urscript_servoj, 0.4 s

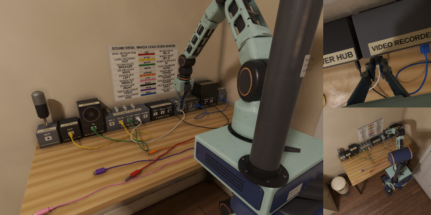R joints 28 41 20 103 -21 29 4, 566 -104 57, 18 0 -98, 1 -100 0, 12. Torso joints 315. Base. Camera -238 444 437, 82 -43 -36, -47 -88 -2
servoj([0.4800, 0.7160, 0.3482, 1.7923, -0.3736, 0.5138, 0.0685])
rq_move(233)
set_torso([0.315])
set_base([0.000, 0.000, 0.0000])

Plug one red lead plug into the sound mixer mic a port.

servoj([0.5047, 0.6819, 0.3740, 1.8038, -0.3668, 0.5477, 0.0607])
rq_move(205)
